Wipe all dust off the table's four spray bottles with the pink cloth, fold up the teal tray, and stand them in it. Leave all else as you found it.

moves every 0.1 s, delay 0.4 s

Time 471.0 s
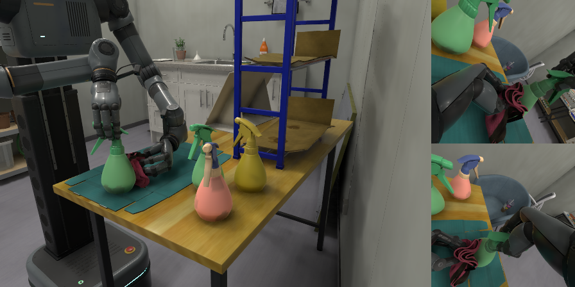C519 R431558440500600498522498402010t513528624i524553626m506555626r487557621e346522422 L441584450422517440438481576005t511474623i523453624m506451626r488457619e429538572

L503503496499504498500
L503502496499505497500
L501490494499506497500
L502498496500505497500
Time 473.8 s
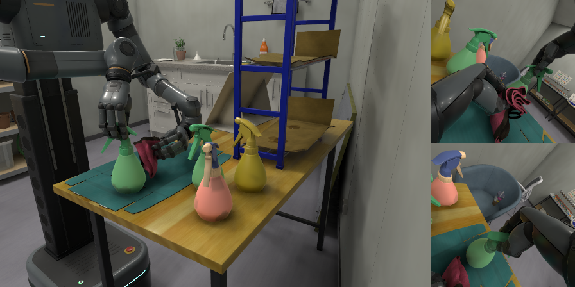C519 R438558437500600499492499400010t513528624i524554626m506555626r487557621e362508416 L452578467423527442445519581006t512474623i524452624m506450626r488455620e425538580

R499506499 L482493474477495472500t508464486i498519490
L482496468477494473500t506471490i499515493m500511494r500499500e485507473
L484497469479494475500t505478494i499511495m500508495r500498501e496503478
L488499476484495481500t504481495i499510496m500507496e503501486
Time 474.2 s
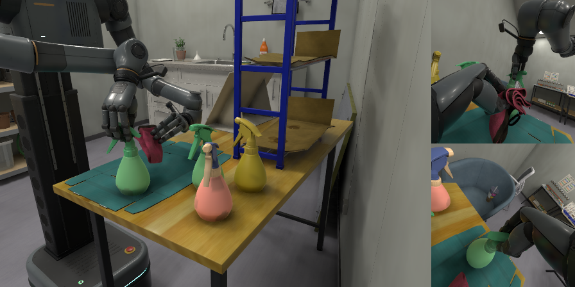C519 R440558436501600499480499402010t513527624i524554626m506555626r487557621e367502415 L449569473435536433462561570005t513474623i523453624m506450626r488457619e417540582

L490501481489497487500t504481495e506501490
L491504480495498493500m500508496e509500490
L492507478e509499488
L492508479e506499486
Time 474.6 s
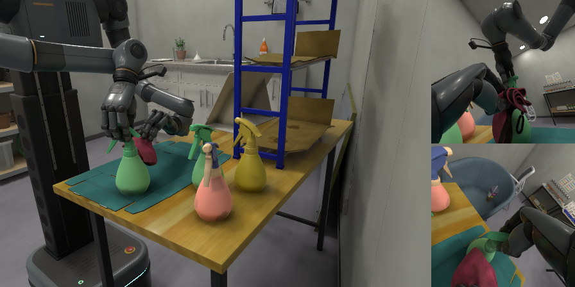C519 R440558436501600500480500402010t513527624i524553626m506555626r487557621e367502415 L442566459457532415491592539007t514474623i524451624m506450626r488456619e411543570

L493506482
L495505486
L496504490t504479494i499512495
L497503492t504475493i499514494m500509495
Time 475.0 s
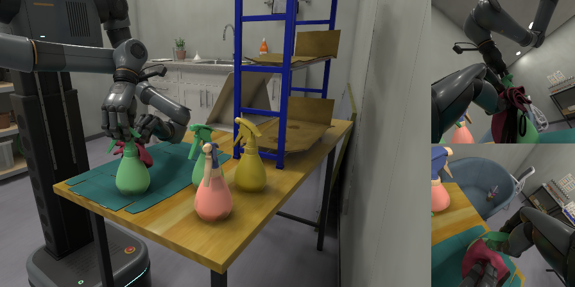C519 R440558436501600500480500402010t513527624i524553626m506555626r487557621e367502415 L438568451462529412499595532007t514474624i524451624m506450626r488455620e415543565

L498502494t505471491i499516493m500510495
Lt505468488i499518491m500511494r500501500
Lt506465486i498519490r500501499
Lt506463485i498520489m500512493
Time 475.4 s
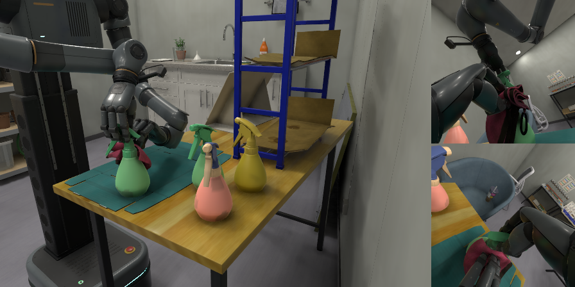C519 R440559435501600499480499402010t513528624i524554626m506556626r486558621e367502415 L437570447463530412499595532007t515474624i524451624m506451626r488456620e415543563

Lt506463485i498521489
L505502493
L517501489
Rt508540483i498474488m500484492r501493497 L527501486
Ri498471487 L533501484
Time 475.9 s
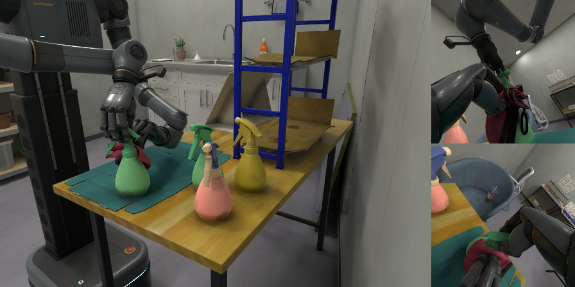C519 R440559435501600499480499402010t512528624i524554626m506556626r486558621e367502415 L436570446463530412499595533006t515473623i524451624m506451625r488456619e414543563

L519500489
R500505505t504538483i498472487 L494500499
L476500507
L469500511
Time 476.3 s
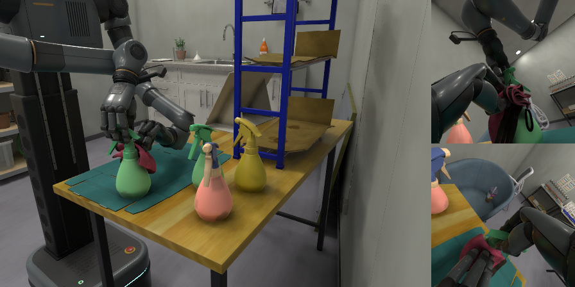C519 R440558434501600498479498402010t516530624i524557627m506557626r487556621e367502415 L444570444462530412499594533006t515473623i524451624m506450626r488456619e419542558

Rt505539483i498471487r500496498
L505500496
L524500488
Ri498473488 L531500485
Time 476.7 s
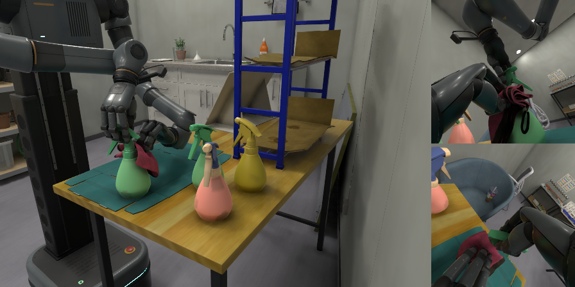C519 R440558435501600499479499402010t515529624i524556626m506556626r487556621e367502415 L440570446463530412499594533006t515473623i524451624m506450626r488457619e416543561

L518500489
L493500500
L476500509
Rt505540483i498472487 L468500512
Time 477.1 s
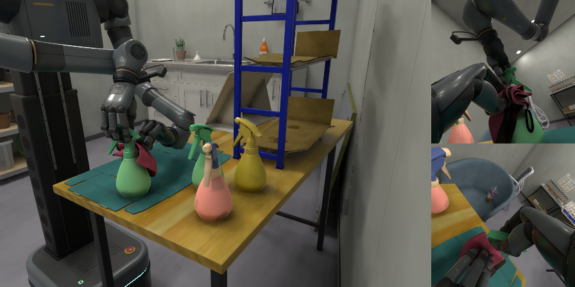C519 R440558435501600499479499402011t514529624i524556626m506556626r487556620e367502415 L446570444462530412498594533006t515473623i524451624m506450626r488456619e420542556

L481500506
L506500495
L524500488
L531500485
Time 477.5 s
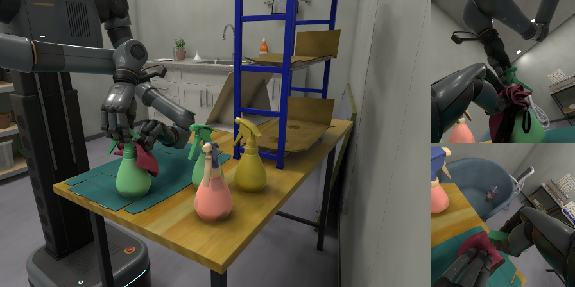C519 R440558435501600499479499402011t514529624i524555626m506556626r487557620e367502415 L442569446463530412499594533006t515473623i524451624m506450626r488456619e418542559

L517500490
L494500500
L476500509
L468500512
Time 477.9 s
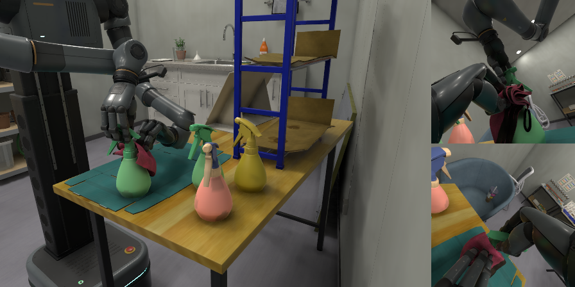C519 R440558435501600499479499402010t514529624i524555626m506556626r487557621e367502415 L446569444462530412499594533006t515473623i524451624m506450626r488457619e420542556

L475500509
L488501503
hold
L500500500
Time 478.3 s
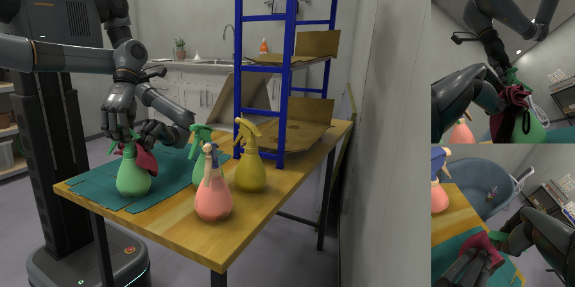C519 R440558435501600499479499402010t513528624i524555626m506556626r487557621e367502415 L440569447463530412499594533006t515473623i524451624m506450626r488457619e414543561

R500504502501499501500 Lt505470489i499518491m500511494r500499501
Lt504477493i499514494m500509495r500498501
Lt504482495i499511495m500508496
hold
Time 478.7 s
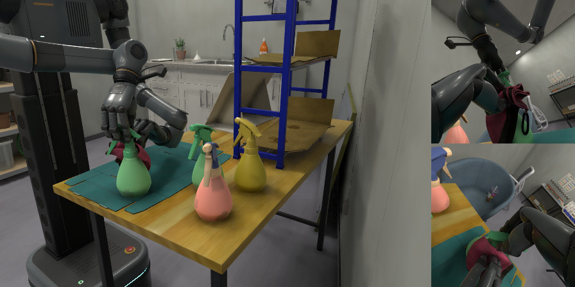C519 R440559435501600499480499402010t513528624i524554626m506556626r487557621e367502415 L437569447463530412499594533006t515473623i524451624m506450626r488457619e412544562

R499501502i498474487r500496499 L502500503e504499504
R499498502501499501500 L504498507e507499509
R500496501501492501500 L505497509e507499511
R500496500501482500500 L504497510e506499511
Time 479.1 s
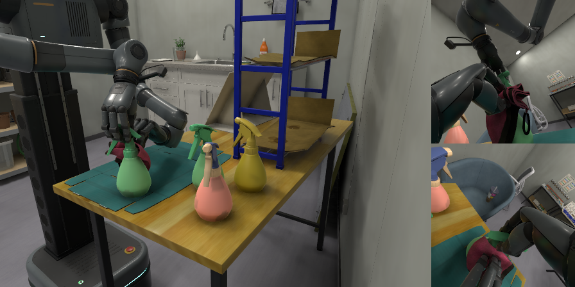C519 R440559435501600499480499402010t513528624i524554626m506556626r487557621e367502415 L437569448462530412499595533007t515474623i524451625m506450626r488455619e411544562

R500497499500471500500 L503497509e504498509
R499498498500461500500t507541482i498475488r501494498 L502497507
R499499498501456500500 L503498504500502500500
R500500498501455499500e467476481 L504500502499503500500
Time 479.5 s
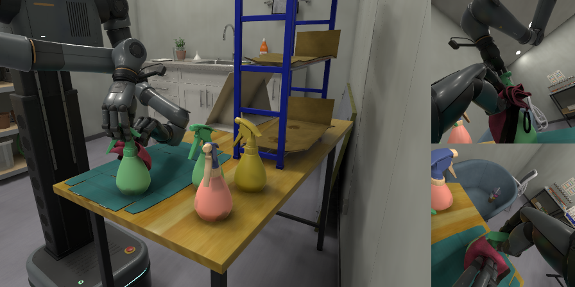C519 R440558436500600500488500401010t512528624i524554626m506556626r486558621e366501414 L438568450462530412499594533007t515474623i524450625m506450626r488455620e414544565

R501500499501462499500 L504501499499505500500
R500500499501472499500 L503502497500505500500
R500503500500484500500 L499503492500504500500
R500506500500494500500 L494505488
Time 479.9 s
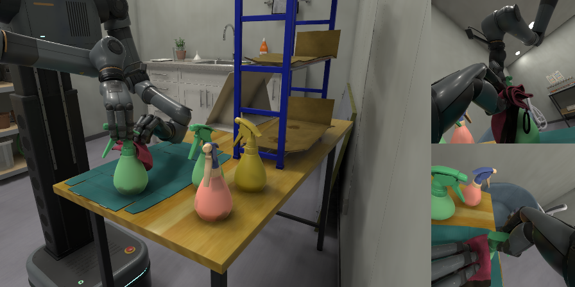C519 R440557435500600500552500414010t512528624i524554626m506556626r486558621e354490405 L440567453460529413499595532007t515474623i524450625m506450626r488455620e416543568

R500506500 L492505486
R499505500 L493504488
L496503492
R500505500 Lt503480495i499513495
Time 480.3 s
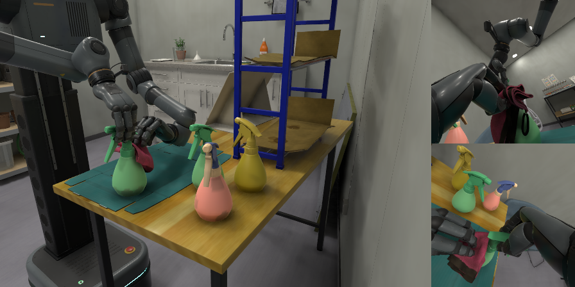C519 R441558435500600499573500432010t512528624i524554626m506556626r486558621e348487403 L439569450455529415501595532007t515474623i524450625m506450626r488455620e419542563

Lt504476493i499515494m500509495
Lt504472491i499517492m500510494r500501500
Lt505469489i499518491m500511494
Lt505467488i499518491
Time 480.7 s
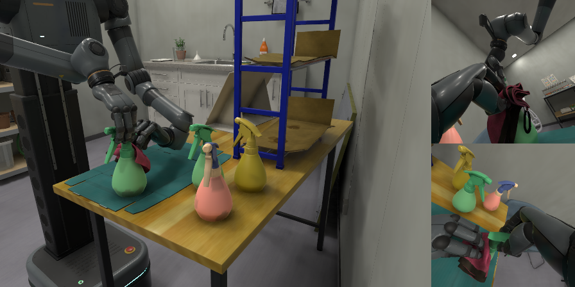C519 R440558434500600499573499432010t511528624i524553626m506556626r486558622e348487403 L437570447456529415501595532007t515474623i524450625m506450626r488455620e419542560

L501501498t506464486i498521490m500512493r500502499
Rt509541483r501493497 L510501493t506463485i498522489m500513493
L522501487
L529501483
R500505502 L526500483
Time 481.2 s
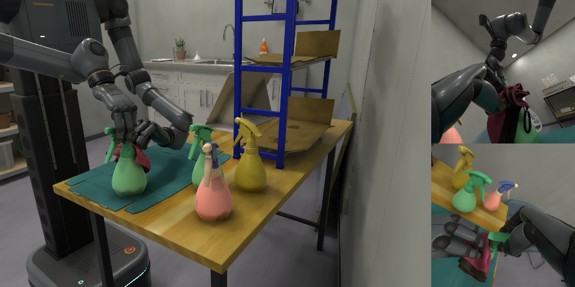C519 R440558434500600499573499432010t511528624i524553626m506556626r486558622e348487403 L437570447456529415501595532006t515473623i524451624m506450626r488455620e419542560

L507500493m500513492
L486500506
L473501514
L471501513
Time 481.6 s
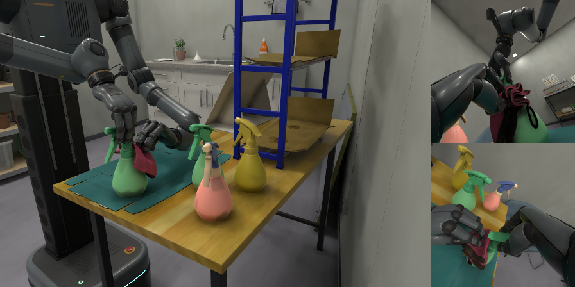C519 R441558434500600499573499432010t512528624i524554626m506556626r486558621e348487403 L446570443456529415501595532006t515473623i524452624m506451626r488457619e426539551

L490501502
L513500491
L526500484
Rt509541482r500494498 L526501484
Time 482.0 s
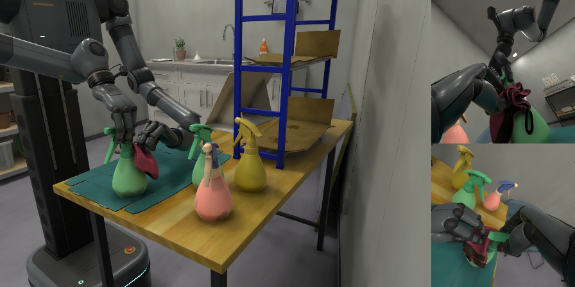C519 R440558434500600499573499432010t512528624i524553626m506556626r486558621e348487403 L441570446456530415501595532006t515473623i524452624m506451626r488457619e419542558

L508500494
L486500506
L473500513
L471500513
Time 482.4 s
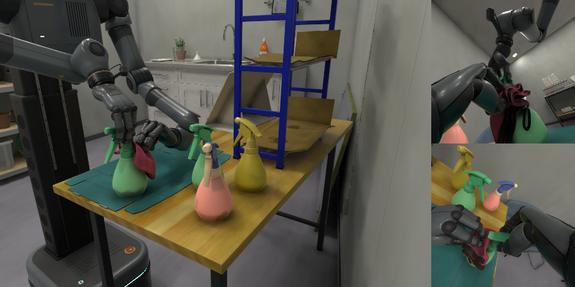C519 R440558434500600499573499432010t512528624i524554626m506556626r486558621e348487403 L446570443456529415501595532006t515473623i524452624m506451626r488457619e425539550

L490501502
L513501490
L527501484
L527500484
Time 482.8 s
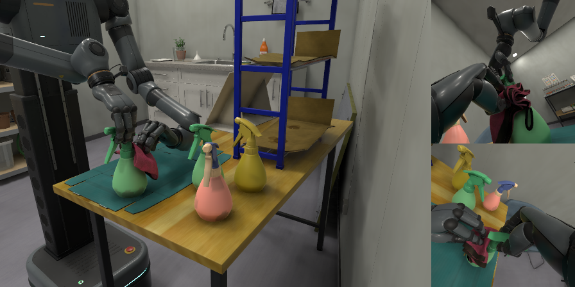C519 R440558434500600499573499432010t512528624i524553626m506555626r486558621e348487403 L441570446456530415501595532006t514473623i524452624m506451625r488457619e418542558

L507500493
L485500506
L473500514
L471500514
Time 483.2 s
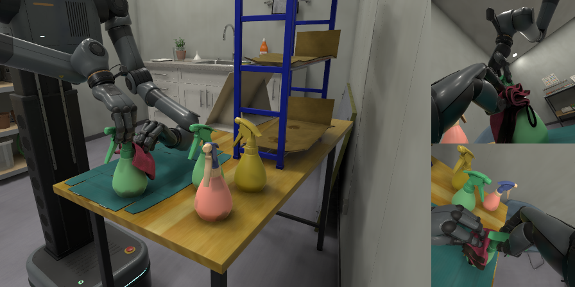C519 R440558434500600499573499432010t513528624i524554626m506556626r486558621e348487403 L445570444456529415501595532006t515473623i524452624m506451626r488457619e422541553

L480501507
hold
hold
hold
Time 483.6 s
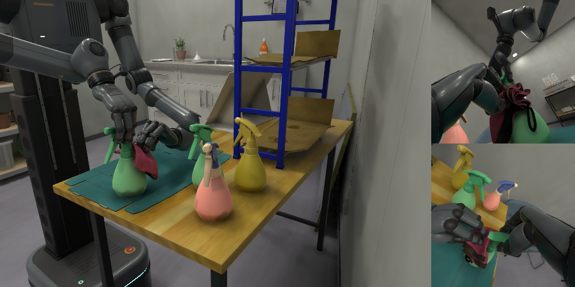C519 R440558434500600499573499432010t512527624i524553626m506555626r486557621e348487403 L441570446456530415501595532006t514473623i524452624m506451626r488457619e417543557

L501500501
R500504502t510542482i498476489 L505497509e506499511
R500503501 L511493519501501500500e508498520
R500502501 L515491527505503501500t506466487i498519490m500512493e510497526
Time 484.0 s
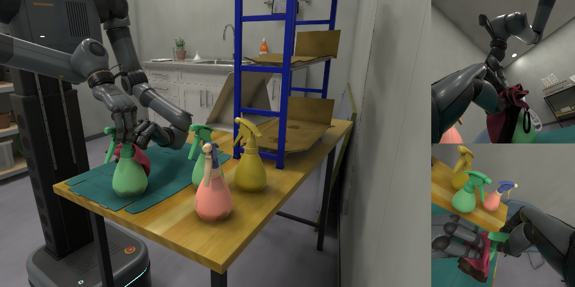C519 R440558434500600499573499432010t512527624i524553626m506555626r487557621e348487403 L437570447456529415501595532006t515473623i524452624m506451626r488457619e416543558

R500501501 L518489530510507503500t506463485i498521489m500513493e516494529
R500499501 L517489529520513504500e531487529
R500497500 L516489525528518506500e543479525
R500493500 L519487521532515507500
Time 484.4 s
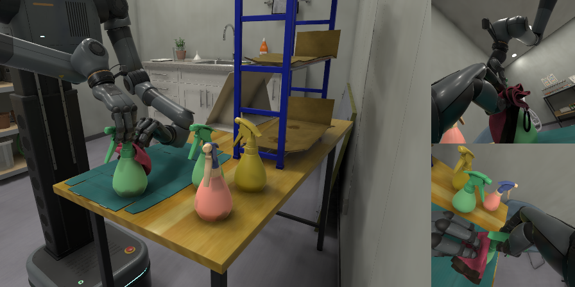C519 R440558434500600499573499432011t514527624i524554626m506555626r487557621e348487403 L439568451455530416501594533006t515473623i524452624m506451626r488457619e417543563

R500489499 L524484519534509506500
R500483499e499488497 L530479518534500505500
R500478500 L535475518535492503500
R500475501 L539472519535488502500
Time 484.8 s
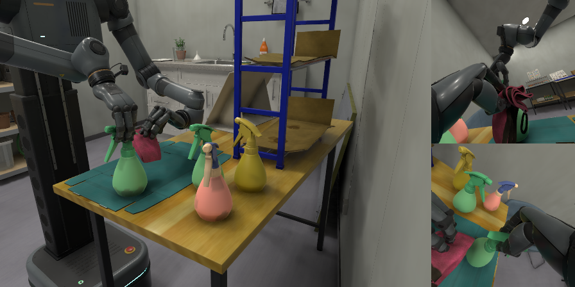C519 R440558435500600500573500431011t514527624i524554626m506555626r487556621e348487403 L446564464440548436504582557006t514473623i524451624m506451626r488457619e429537575

R500475500 L541471518534486501500
R500479500 L535476514528488501500
R500484500 L525483509521491501500
R500490499 L513491504511495500500t508465486i498519490m500512493
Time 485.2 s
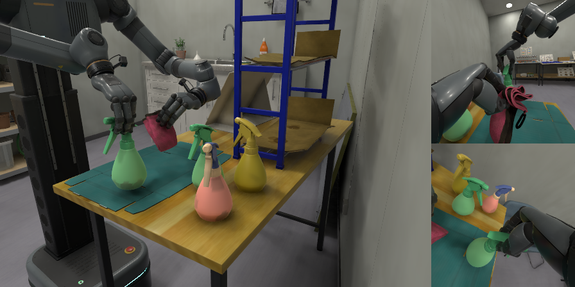C519 R440550435500600500573500431011t514527624i524554626m506555626r487556621e347482402 L460556474434569471498537593005t513474623i524452624m506451626r488457619e451518587

Lt507472491i499514493m500510495r500499500
Rt507542481i498475488 Lt506480495i499510496m500507496r500498501
R500500501 Lt505481495
hold
